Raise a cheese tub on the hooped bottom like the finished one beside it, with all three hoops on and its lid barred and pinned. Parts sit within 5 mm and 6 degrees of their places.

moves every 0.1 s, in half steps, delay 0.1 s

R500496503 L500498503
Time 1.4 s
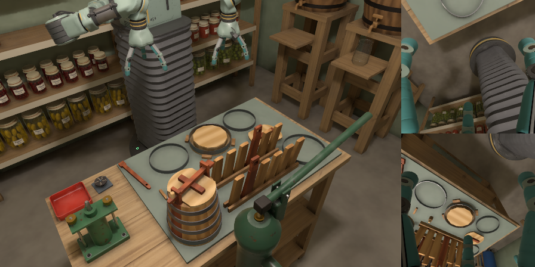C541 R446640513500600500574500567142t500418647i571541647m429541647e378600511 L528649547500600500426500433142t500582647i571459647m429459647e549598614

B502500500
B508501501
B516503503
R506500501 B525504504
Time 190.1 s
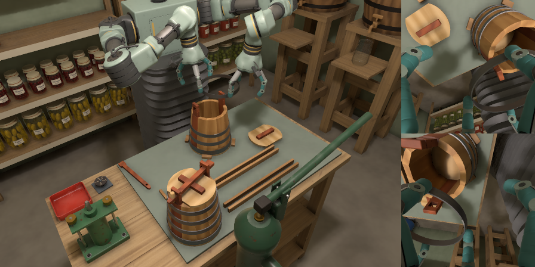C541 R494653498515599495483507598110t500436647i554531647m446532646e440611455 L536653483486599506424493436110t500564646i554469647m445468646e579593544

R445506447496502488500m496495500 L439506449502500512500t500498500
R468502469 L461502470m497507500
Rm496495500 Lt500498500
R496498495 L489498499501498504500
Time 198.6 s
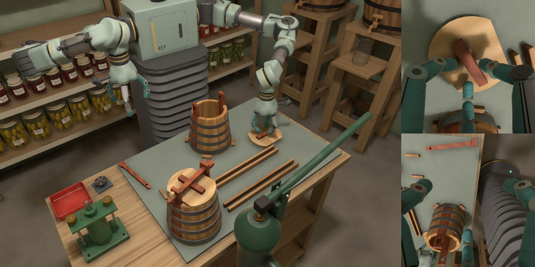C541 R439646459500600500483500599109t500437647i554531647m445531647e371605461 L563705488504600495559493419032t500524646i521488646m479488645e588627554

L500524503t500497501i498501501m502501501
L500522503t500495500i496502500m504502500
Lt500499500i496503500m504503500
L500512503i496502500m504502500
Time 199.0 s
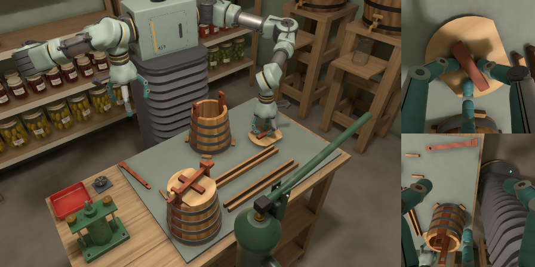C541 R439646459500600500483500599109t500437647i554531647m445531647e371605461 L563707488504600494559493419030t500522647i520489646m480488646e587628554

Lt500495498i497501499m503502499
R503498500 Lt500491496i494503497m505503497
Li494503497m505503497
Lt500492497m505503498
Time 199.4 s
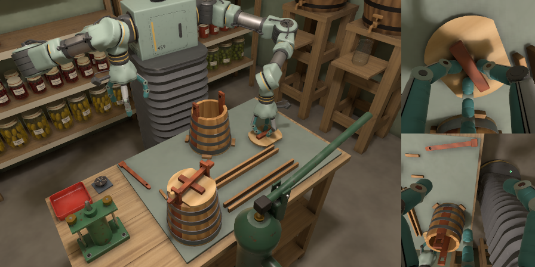C541 R439646459500600500483500599109t500437647i554531647m445531647e371605461 L563708488504600494559493419022t500522647i515491645m484491645e587629553

Lm503503499
Li498504499
hold
L499498506
L499484506
L498458504501506502500
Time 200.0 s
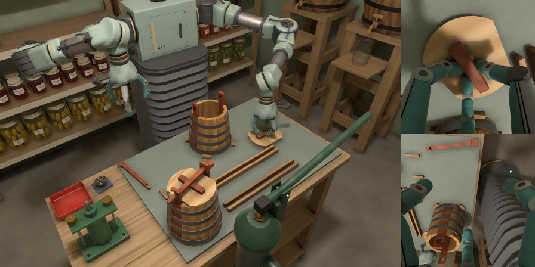C541 R439646459500600500483500599109t500437647i554531647m445531647e371605461 L563708487504600494559493419019t500521646i513491644m486491644e587629553

L495426504500514503500i497503499m503503499
L491392502497530505500
L484368502493544508500
L480354501492556509500
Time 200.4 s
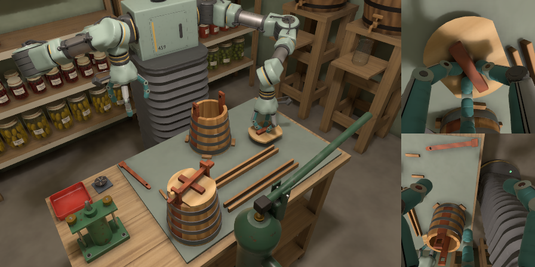C541 R439646459500600500483500599109t500437647i554531647m445531647e371605461 L563700488502600494554494416019t500520646i513490644m487490644e588624554

L477348500490564510500
L476346501489568512500
L474346503487570510500
L468348502485572510500
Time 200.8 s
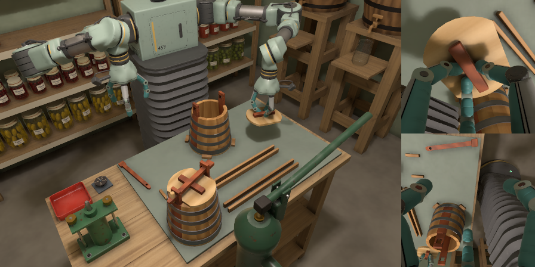C541 R439646459500600500483500599109t500437647i554531647m445531647e371605461 L560679487495599490526491404019t500520646i513490644m487490644e590612558

L458352502483574508500
L440364499478576507500
L420380499475580507500
L395408496474580506500
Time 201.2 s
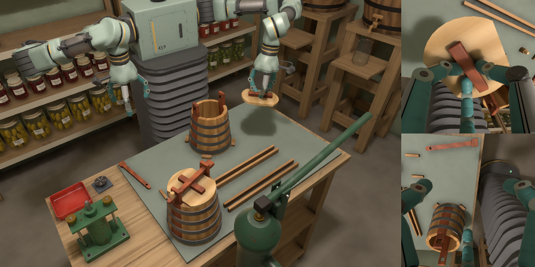C541 R439646459500600500483500599109t500437647i554531647m445531647e371605461 L554657487486598485490483402019t500520646i513490644m487490644e590601561

L377436496474578506500
L361466495472574504500
L354488493472568504500
L354508493472562504500
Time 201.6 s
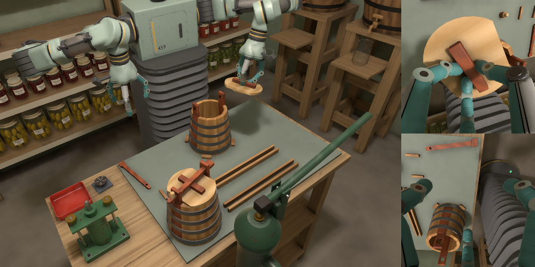C541 R439646459500600500483500599109t500437647i554531647m445531647e371605461 L534645486474594479449469420019t500520646i513490644m487490644e587598556

L363520494474554506500
L388522497478542505500
L416520500482530504500
L450512501
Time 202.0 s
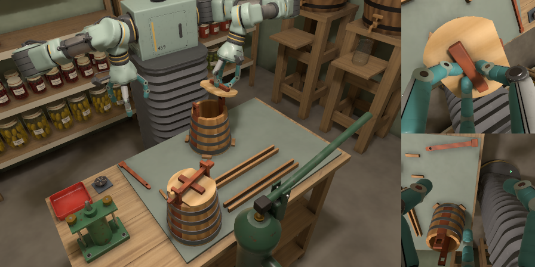C541 R439646459500600500483500599109t500437647i554531647m445531647e371605461 L516647484467591476431459440019t500520646i513490644m487490644e584601549

hold
L492500503498504501500
hold
hold
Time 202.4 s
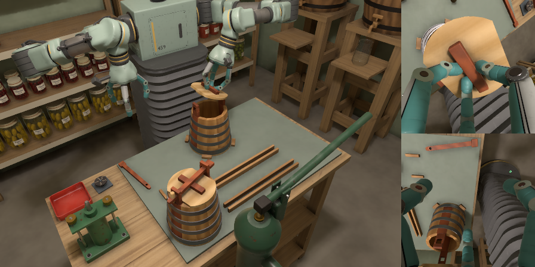C541 R439646459500600500483500599109t500437647i554531647m445531647e371605461 L509649484465590474427456447019t500520646i513490644m487490644e582603546

hold
L500502503
L500506503
L500518503e499506498
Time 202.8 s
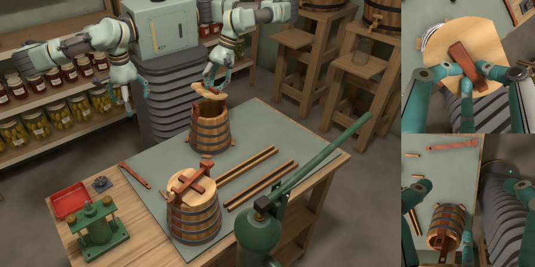C541 R439646459500600500483500599109t500437647i554531647m445531647e371605461 L509649484464590475427456447019t500520646i513490644m487490644e582603546

L500530503498498501500
L500542503
L501548502
L501550502503500498500
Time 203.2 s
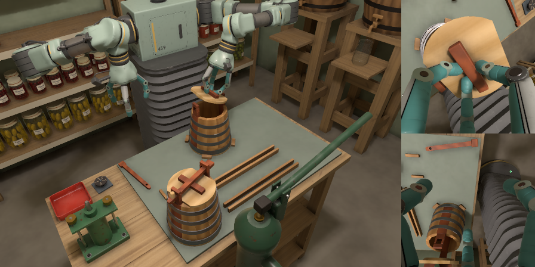C541 R439646459500600500483500599109t500437647i554531647m445531647e371606461 L509654484464590474428456447019t500520646i513490644m487490644e583604546

L498548501507500492500
L496540501513500484500
L493530498517500476500
L492520496520500471500
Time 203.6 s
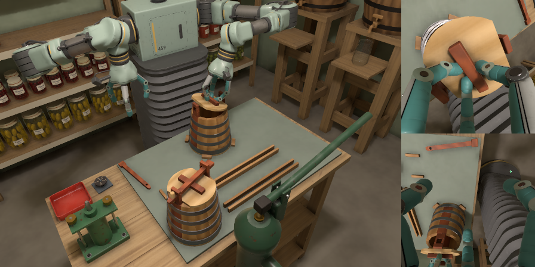C541 R439646459500600500483500599109t500437647i554531647m445531647e371606461 L509662484469593479425463445019t500520646i513490644m487490644e580607542

L492514496522500467500
L492512496522500467500
L493512498522500470500
L494514499517500476500
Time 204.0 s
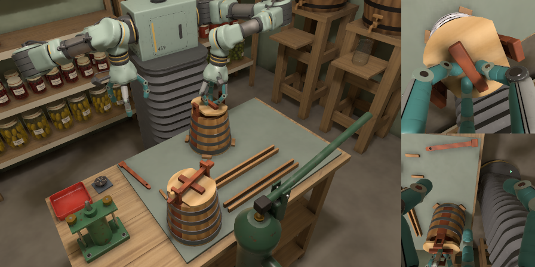C541 R439646459500600500483500599109t500437647i554531647m445531647e371606461 L508665483484598489421480442019t500520646i513490644m487490644e574602535

L496516501514500482500t500495498i498503499m502503499
L497514502t500498500i499501500m501501500
L500510503t500501500i501500500m499500500
Lt500502500i502499500m498499500
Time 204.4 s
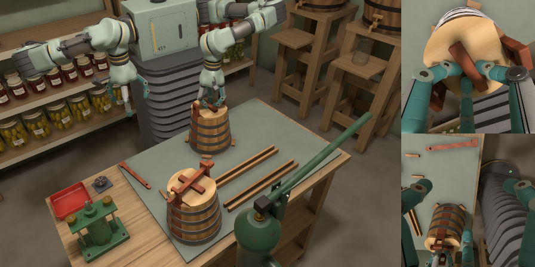C541 R439646459500600500483500599109t500437647i554531647m445531647e371606461 L508667483493600496420492441020t500521647i513490645m487490645e567598529

Lt500503500i503498500m497498500
L500500503
Li503499500
Lt500500499m497499500
Li503499501
Lm497499501
hold
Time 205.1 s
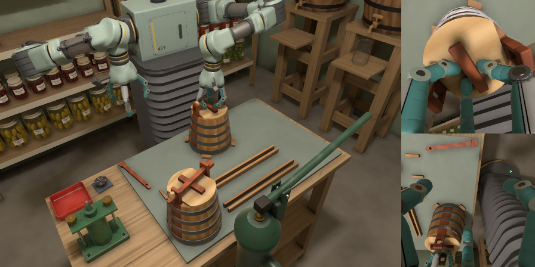C541 R439646459500600500483500599109t500437647i554531647m445531647e371606461 L508668483494600496420493441026t500523646i515488644m484488644e566598528

Li503499501
L501490504
L501480504i503499501
L501458504
L500438503t500501501i502500501m498500501
L500424503i502500501m497500501
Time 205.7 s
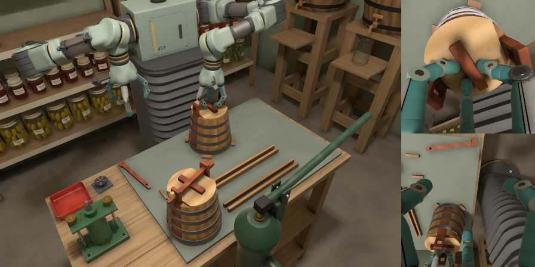C541 R439646459500600500483500599109t500437647i554531647m445531647e371606461 L508665483494600496420493441028t500523646i518487645m483487645e566596529

L500420503i503500501m497500501
L501428504i502500501m497500501
L502442503i502500501
L501464504
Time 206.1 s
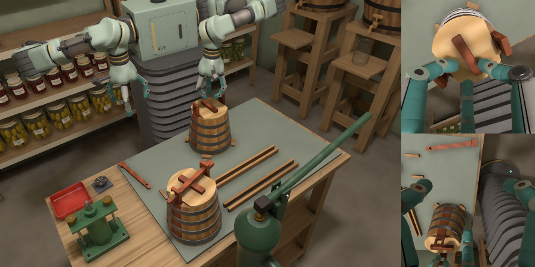C541 R439646459500600500483500599109t500437647i554531647m445531647e371606461 L507655483494600496420493441032t500524647i520488646m480488646e565590530

hold
hold
hold
hold
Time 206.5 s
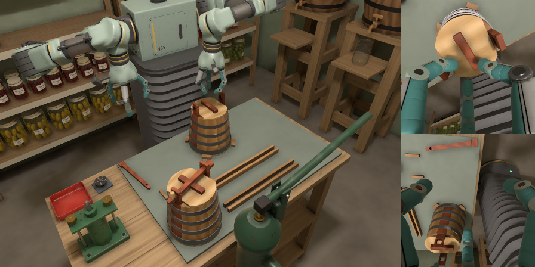C541 R439646459500600500483500599109t500437647i554531647m445531647e371606461 L508651483494600496420493441033t500524647i521488647m479488646e565587531

hold
B500495502
B499487507
B499476513
B498467517
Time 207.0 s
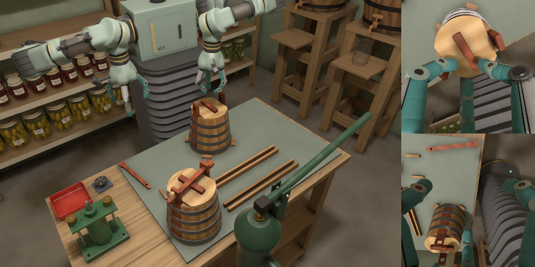C541 R439645458500600500482500598109t500437647i554531647m445531647e370606459 L507651483493600496420492440033t500524647i521488647m479488646e563587531

B498457521
B498450525
B498444530
L500498500 B498439532
